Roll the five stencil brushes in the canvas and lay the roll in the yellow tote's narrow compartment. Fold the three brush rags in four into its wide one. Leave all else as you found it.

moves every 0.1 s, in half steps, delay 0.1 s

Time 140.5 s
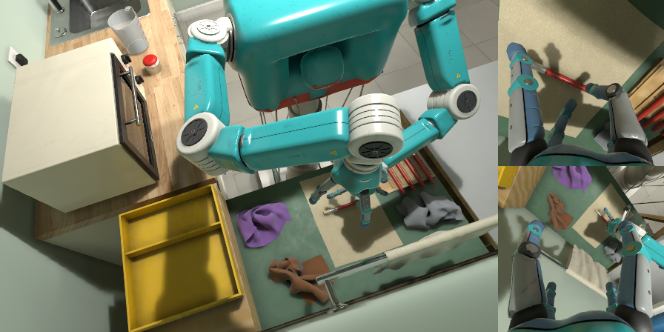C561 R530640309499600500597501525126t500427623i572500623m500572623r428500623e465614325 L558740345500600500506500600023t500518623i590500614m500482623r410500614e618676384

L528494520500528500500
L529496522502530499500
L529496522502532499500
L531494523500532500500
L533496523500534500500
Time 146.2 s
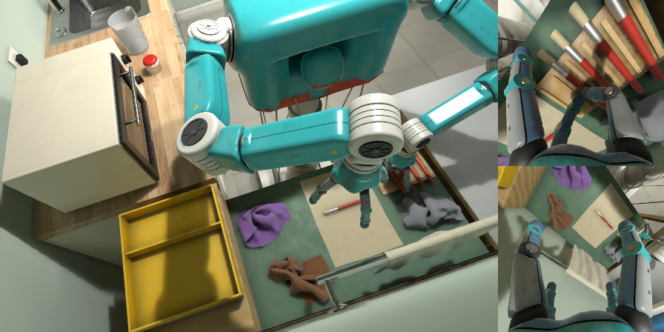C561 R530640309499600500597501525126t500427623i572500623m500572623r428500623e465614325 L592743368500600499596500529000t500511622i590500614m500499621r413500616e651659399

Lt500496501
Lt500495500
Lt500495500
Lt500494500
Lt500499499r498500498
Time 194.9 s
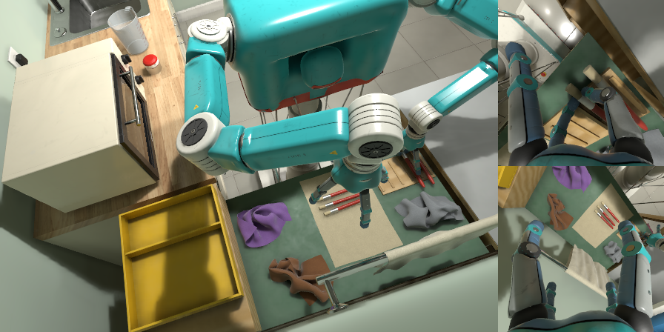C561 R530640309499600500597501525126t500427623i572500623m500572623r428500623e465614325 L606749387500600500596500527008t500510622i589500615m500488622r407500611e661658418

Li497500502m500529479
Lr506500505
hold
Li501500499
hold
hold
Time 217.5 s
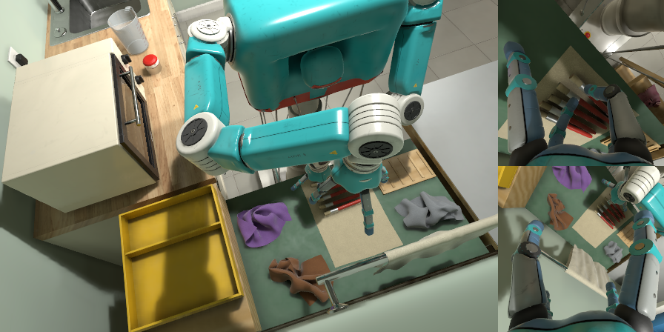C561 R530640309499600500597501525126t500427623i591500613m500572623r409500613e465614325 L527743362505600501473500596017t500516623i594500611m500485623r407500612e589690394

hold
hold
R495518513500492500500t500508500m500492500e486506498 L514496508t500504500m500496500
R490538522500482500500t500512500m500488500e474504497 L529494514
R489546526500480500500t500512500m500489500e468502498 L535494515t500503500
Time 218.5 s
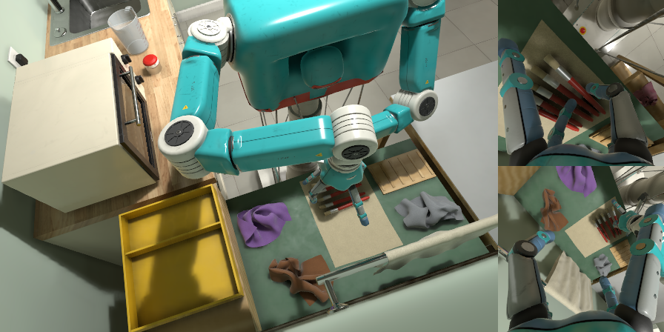C561 R526659318499600500586501551092t500445623i596500608m500550623r404500608e455616324 L541742367504600501472500596025t500519623i596500609m500481623r407500612e603693399

R488556532500474498500t500507500m500489500 L539496516e544498513
R488558532500472498500t500508500m500488500 L541496517
R487560534500472500500t500508500m500488500 L541494517
R487562534500470500500t500508500m500488500 L539496516500500502500
R489564536500468500500t500508500m500487500 L539496516
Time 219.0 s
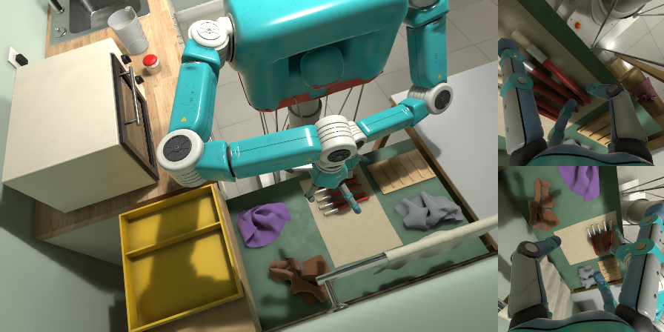C561 R522676327500600500569500572064t500457623i596500608m500534624r404500608e450627324 L552741371502600500473500596025t500519623i596500609m500481623r407500612e615693404

R487566536500466500500t500512500m500487500 L537496516
R489564536500466500500t500512500m500488500 L533496515
R488566538500466500500t500512500m500494500 L531496514500500502500
R488566538500464500500t500513500m500496500e492550508 L526498511
R489566536500464500500t500505499m500495498 L520498509500500502500
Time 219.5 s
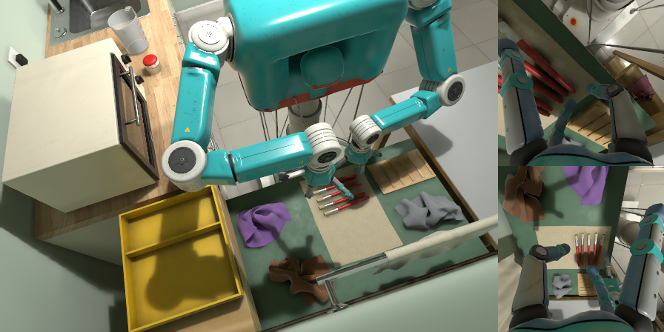C561 R519695337500600500542500591034t500473623i596500608m500521624r404500608e448638326 L561741375501600500473500596025t500519623i596500609m500481623r407500612e624692409

R491564535500466500500t500509496i498500501m500484493r502500501 L514498508
R491562535498468500500t500503499i499500500m500498499r501500500 L511498507
R491560535499470498500t500509498i499500501m500490496r501500501 L509498506
R492558533500472500500t500498502i502500499m500508503r498500499 L507498506
R494554531500472500500t500499501m500502501 L505500505
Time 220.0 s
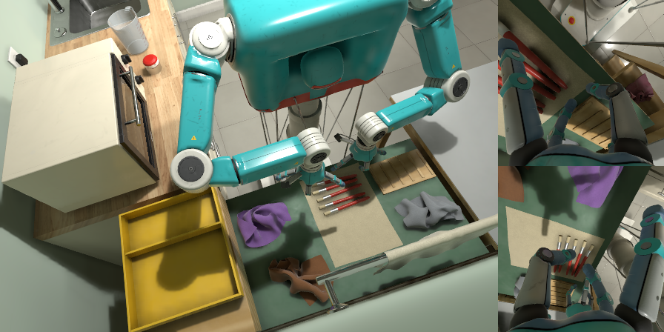C561 R517713346500600500512500599016t500483621i596500609m500511620r404500609e448649328 L564741376501600500473500596025t500519623i596500609m500481623r407500612e627691412

R494552530500474500500t500498502m500508503 L505502505
R494550530500474500500 L505502505
R497546528500476500500i501500499r499500499 L503500503
R497542526500478500500 L503500503
R498540524500478500500 L503502503
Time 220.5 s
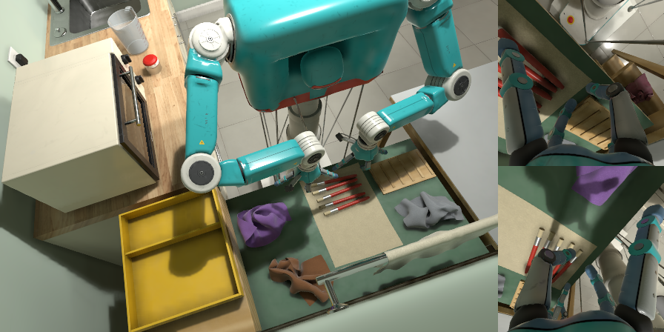C561 R516727354500600500488500599025t500480623i595500610m500519623r405500610e449656331 L565742377501600500473500596025t500519623i596500609m500481623r407500612e628691413

R498538524500478500500 L503502503
R498534522500480500500 L501502502
R499530518498482500500 L501502502
R499530518498482500500 L501502502
R499528518500482500500 L501502502
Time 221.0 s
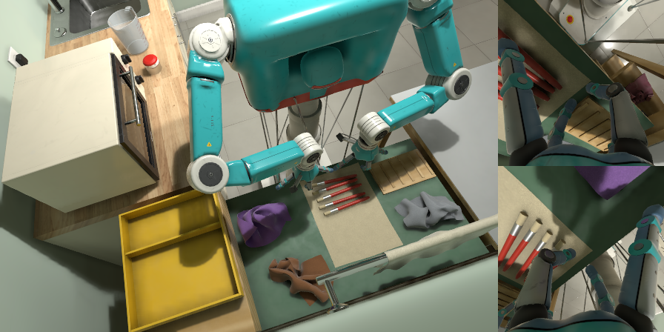C561 R515738359500600500469500595025t500481623i595500610m500519623r405500610e452661333 L566743377500600500473500596025t500519623i596500609m500481623r407500612e629691414

R500524516500484500500 L500502502
R500524515500484500500 L500502502
R502522515500486498500 L500502502
R499512510500492500500
hold
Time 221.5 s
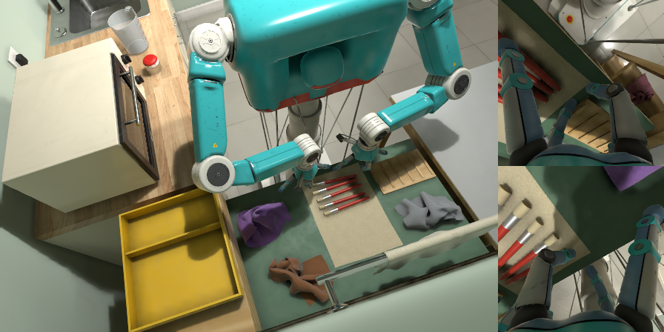C561 R516744363500600500457500590025t500481623i595500610m500519623r405500610e454664335 L566744378500600500473500596025t500519623i596500609m500481623r407500612e629692414

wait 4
R500496502
hold
hold
R500496500
hold
R500498500
R500506498 L498506500
R501514496 L496514499
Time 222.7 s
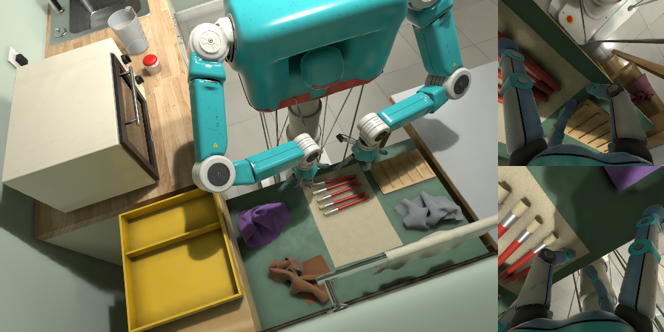C561 R516744363500600500457500590025t500481623i595500610m500519623r405500610e455664335 L566745377501600500473500596025t500519623i596500609m500481623r407500612e628692414

R501518496 L496518499
R501518496 L496518499
R502516499 L498516501
R502514500 L498514501
R500510500 L500510500
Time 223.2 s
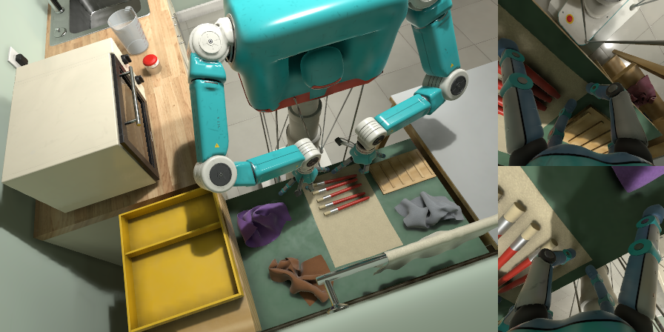C561 R516749362500600500457500590025t500481623i595500610m500519623r405500610e455667336 L565750377501600500473500596025t500519623i596500609m500481623r407500612e627693415

R498508500 L500506500
L500504502
hold
Lm500498500
Lm500498501
L500502502
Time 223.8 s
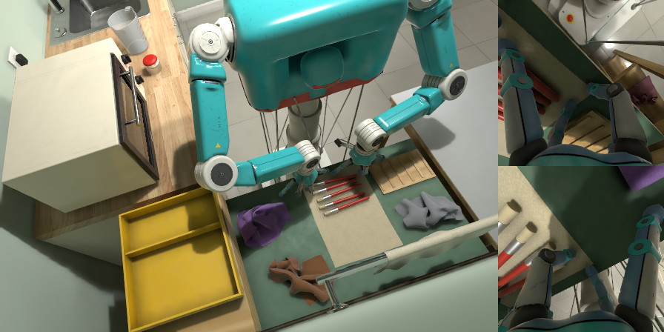C561 R516751362500600500457500590025t500481623i595500610m500519623r405500610e455667336 L565751377501600500473500596024t500519623i596500609m500481623r407500612e627693415

R500498500 Lt500501501
R500500500
hold
Lm500498501
hold
Lt500502501
Rt500505500m500496500r499500499 Lt500497501m500502501
Rm500495500 Lt500496500m500504500
Rt500505500 Lt500495500
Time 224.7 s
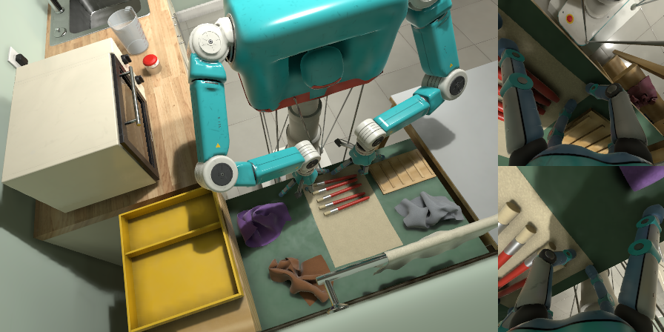C561 R516751362500600500457500590020t500484623i595500610m500517623r405500610e455667337 L565751377500600500473500596022t500517624i596500609m500482623r407500612e627693415

Rt500505500m500495500 Lt500494500m500505500
Rt500505500m500495500 Lt500495500m500505500
Rt500505500m500495500 Lt500495500
Rt500505500i501500499m500495500 Lt500494499m500505500
Rt500505500m500494500 L502504500500500500500t500494500m500505500
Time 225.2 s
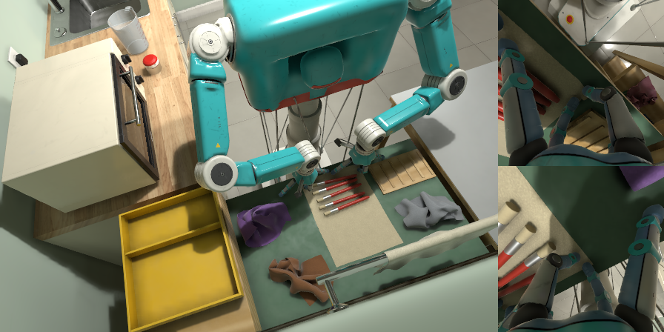C561 R516751362500600500457500590005t500491623i595500610m500510623r405500610e455667337 L565751377500600500473500596007t500509623i596500609m500489623r407500612e627693415

Rt500505500m500494500 Lt500495500m500505500
Rt500505500m500494500 Lt500495500m500504500
Rt500506500m500493502 Lt500494500m500505500
Rt500506499m500493501 Lt500495500m500505500
Rt500505498m500490498 Lt500494500m500500499
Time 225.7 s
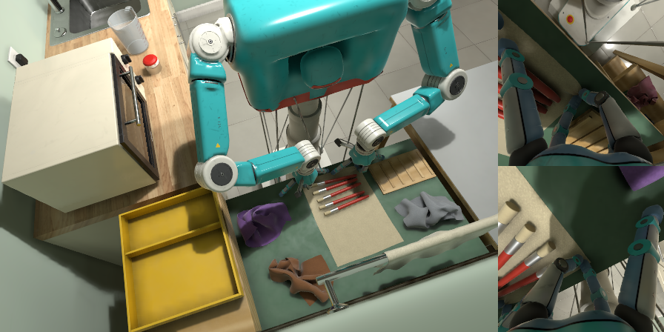C561 R516750362500600500457500590000t500495626i595500610m500504627r405500610e455667336 L565750377500600500473500596000t500504625i596500609m500491624r407500612e627693415

Rt500513492i499500500m500481490r501500500 Lt500492495i499500500m500511494r497500497
Rt500520487i497500502m500472482r503500502 L502506500t500485490i497500502m500521487r499500500
Rt500522485i495500504m500469478r505500504 Lt500481486i495500504m500529481r502500502
Ri495500504m500469479r505500504 Li495500504r504500503
Rt500520486i496500503r504500503 Li496500503r505500504
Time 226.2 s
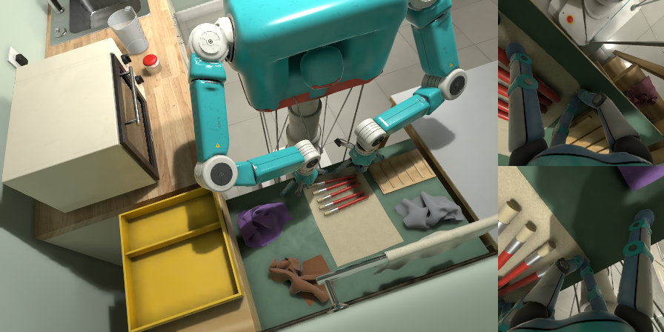C561 R516751362500600500457500590000t500497624i587500616m500504627r413500616e455667336 L565751377500600500473500596000t500500623i588500616m500495623r410500614e627693415

Li497500502m500524483r505500504
Ri498500501r502500501 Lr505500504
Li499500500r503500502
Rm500468478
Ri497500502r503500502 Lt500483488
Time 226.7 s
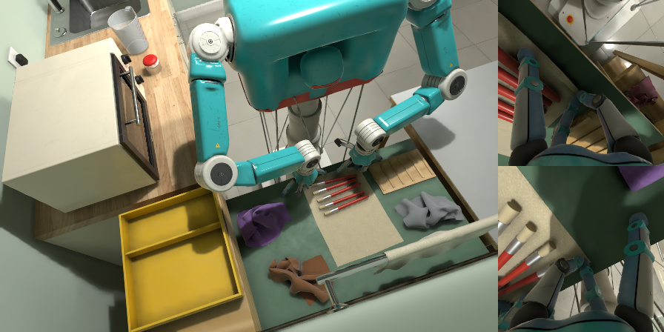C561 R516751362500600500457500590000t500497624i585500617m500504627r415500617e455667336 L565751377500600500473500596000t500501623i582500619m500494623r415500617e627693415

Ri496500502r504500502 Lr502500501
hold
Lr503500502
Ri497500501r503500501 Lr503500502
Ri496500502r504500502
Ri496500502r504500502 Lr501500500
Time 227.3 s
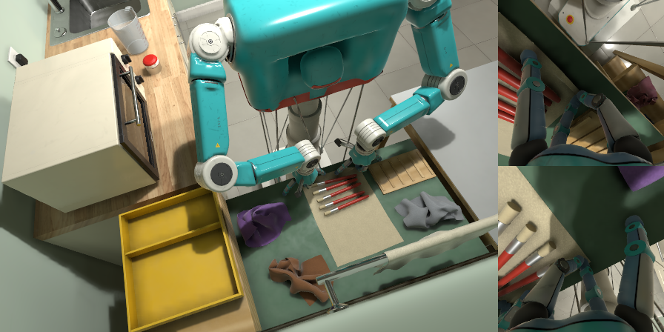C561 R516751362500600500457500590000t500497624i579500620m500504627r421500620e455667336 L565751377500600500473500596000t500501623i581500620m500494623r418500619e627693415

Ri496500502r504500502
hold
Lr502500501
Lr504500502
hold
hold
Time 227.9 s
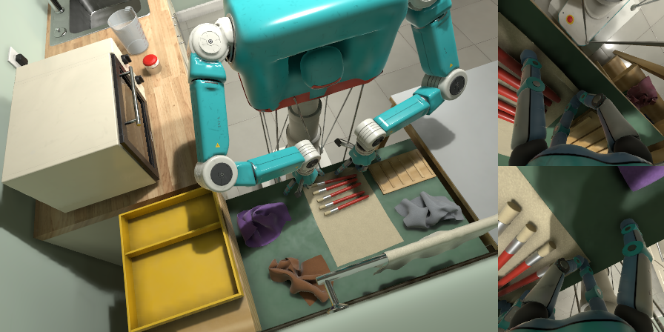C561 R516751362500600500457500590000t500497624i575500622m500504627r425500622e455667336 L565751377500600500473500596000t500501623i581500620m500494623r421500620e627693415

Lr502500501
Lr502500501
hold
hold
hold
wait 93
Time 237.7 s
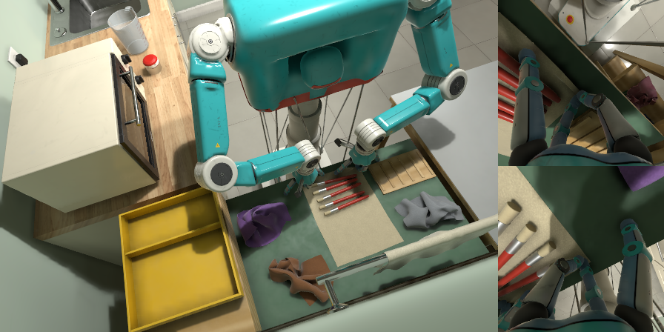C561 R516750362500600500457500590000t500497624i575500622m500504627r425500622e455667336 L565751377500600500473500596000t500501623i583500619m500494623r424500622e627693415

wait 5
R500500500 L502500500
R500496500 L502498500
R502492500 L500494500e503494495
R502488500 L500490500
R500488502 L498488501
R500488502 L498488501
R500488500t500500499i501500499m500497498r499500499 L500488500
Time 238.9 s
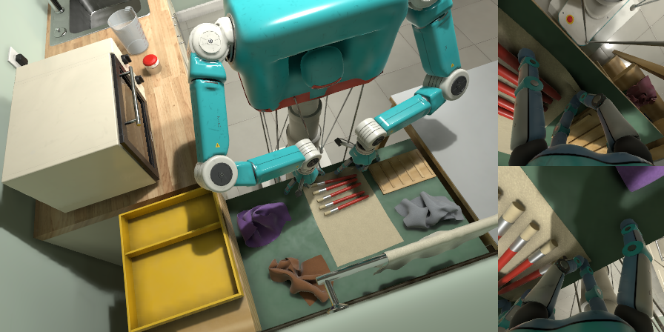C561 R516748362500600500457500590000t500497624i575500622m500504627r425500622e455666336 L565749377500600500473500596000t500501623i583500619m500494623r424500622e627692414

R500490500t500499499i510500495m500500496r490500495 L500490500
Rt500499499i515500492m500501497r485500492
R500496502t500502498i515500491m500498496r485500491
Rt500504497m500495495 Lt500485489m500524483
Ri504500497m500493496r496500497 Lt500486489
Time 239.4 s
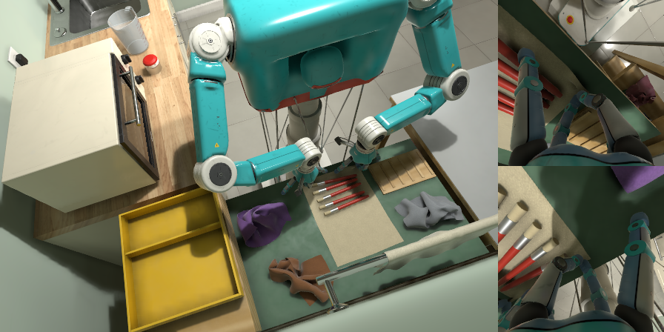C561 R516747362500600500457500590000t500495623i589500615m500506625r411500615e455665335 L565748377500600500473500596000t500501623i583500619m500494623r424500622e627692414

Rt500504498i499500500m500493496r501500500
Rt500503499 Li503500498
Rt500496500i499500500m500501498r501500500 Lt500496494i504500497m500513490r495500497
R502498500t500484501i505500496m500515500r495500496 L500498500t500516501i509500493m500492498r486500492
R502498499t500476501i506500496m500524500 L500498498t500525501i508500494m500476501r485500491
R500498498t500478500r495500496 L502498499t500526501i513500490m500474502r487500491
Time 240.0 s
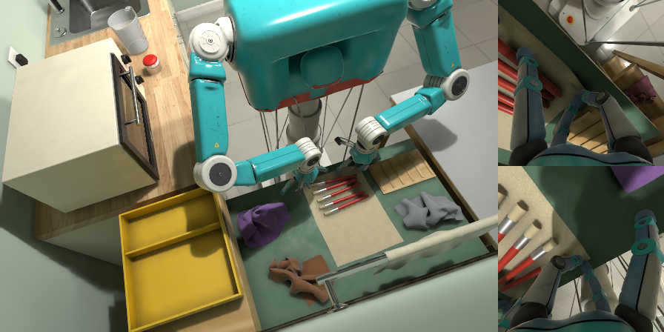C561 R516747362500600500457500590009t500488623i591500612m500511623r409500612e455665335 L565748377500600500473500596001t500508622i585500617m500494620r416500618e627692414

R500498498i504500497m500515500r496500497 L502498499t500517500r492500494
R500500498 L500498498r493500494
R500500498i501500499 L501498496i503500497m500497500
R500498498 Lt500500501i502500498
R500498498 L502498499t500499500
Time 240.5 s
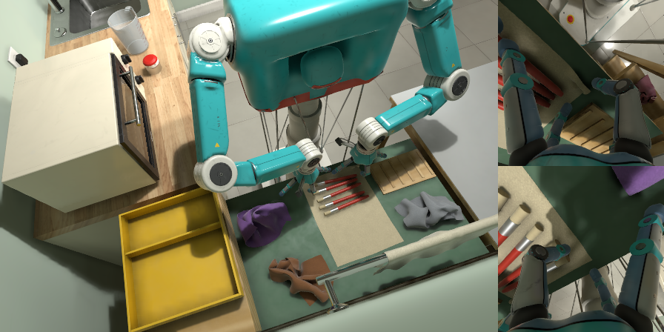C561 R517747361500600500457500590046t500470623i596500609m500529624r404500608e455665335 L565748376500600500473500596047t500530623i595500610m500470623r405500610e627692413

R500498498t500501501m500499500 L503500497i502500498
R500498498 Lt500499500i503500497m500501500
R501498496t500501500 L500498498
L500498498
R500498498 L500498498i502500498
